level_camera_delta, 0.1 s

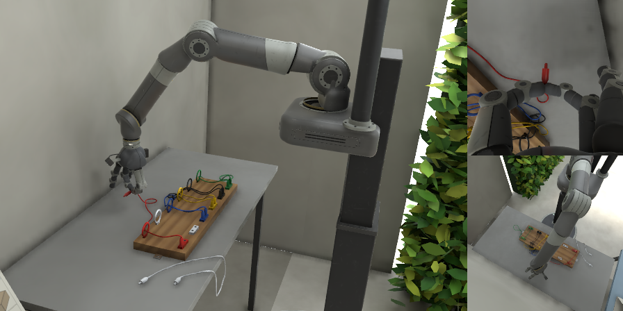R -322 787 1595, 1 100 0, -66 0 76, 0, tips 0 -11 159, 30 99 175, 0 8 161, -30 99 175. Base. Camera 851, 2 37 93, 100 -6 0

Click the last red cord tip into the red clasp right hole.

R499495498500500500501t500513491i500498501m500479486r500499501 B500500500
